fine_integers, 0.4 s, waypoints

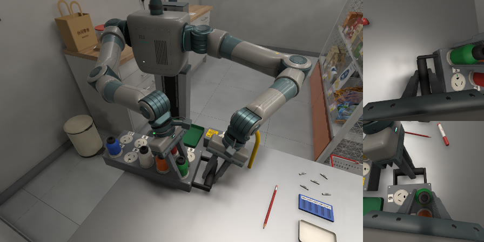R 643 317 87, 9 33 -94, 97 -25 0, 47. L 609 413 30, 23 -29 -93, -4 -96 29, 30. Camera 1000 440 646, -71 -24 -66, -31 95 -2
64278,31714,8687,-22919,-17795,-4053,4716,60884,41283,3028,28254,-105,3388,2966

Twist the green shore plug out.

64404,31626,10084,-22503,-18238,-4030,3715,60802,41314,2943,28234,-207,3283,0
